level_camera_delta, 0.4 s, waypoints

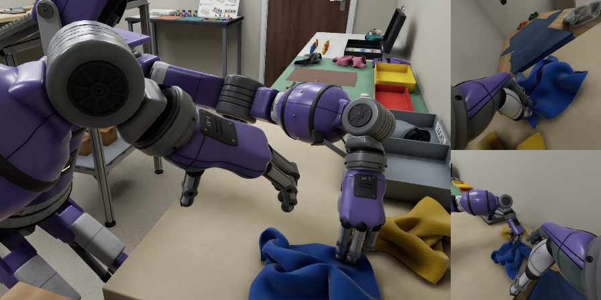R 11 241 371, 5 94 35, 99 -9 9, 96, tips 15 -10 124, 21 104 125, 4 104 125, -13 105 122. L 201 423 470, 0 100 -3, 24 3 97, 0, tips 14 -37 125, 24 -51 126, 6 -51 126, -10 -43 55. Base. Camera 455, 0 45 89, 100 0 0

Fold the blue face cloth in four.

R500500500t500500500i500500500m500500500r500500500 L482453516496490501500t505468485i496515493m498515491r500501501 B500500500
